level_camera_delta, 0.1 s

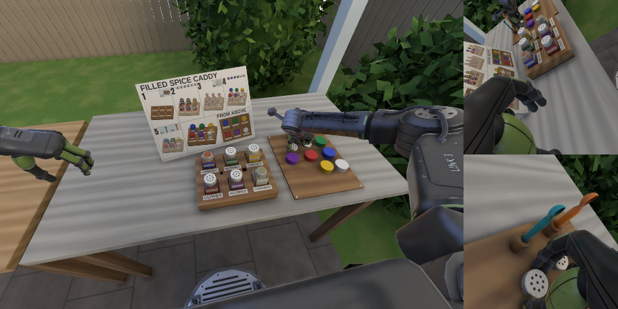R 267 558 518, 1 100 0, 76 -1 65, 40, tips 15 16 125, 24 72 126, 7 71 126, -10 40 66, -21 39 59. L -399 360 242, 0 100 -1, -94 0 -35, 61, tips 15 -9 125, 24 -85 126, 6 -85 125, -10 -40 66, -21 -39 60. Base. Head -11 50. Camera 573, 0 77 64, 100 0 0

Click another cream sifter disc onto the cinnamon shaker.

R500501500500500500481t500506500i500494500m500494500r500500500l500500500 L500501500500500500501t500500500i500500500m500499500r500500500l500500500 B500500500 E501500
